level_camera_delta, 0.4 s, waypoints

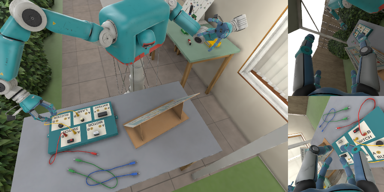R -427 612 326, 58 77 -25, -21 44 87, 33, tips 0 -23 123, 24 0 123, 0 23 123, -23 0 123. L 347 390 680, -87 7 -49, -42 42 80, 126, tips 0 73 123, 73 0 123, 0 -73 123, -73 0 123. Base. Camera 880, 2 80 60, 100 -3 0

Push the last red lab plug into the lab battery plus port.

R588598434501465494501t500499500i500500500m500500500r500500501 L500500500 B500500500
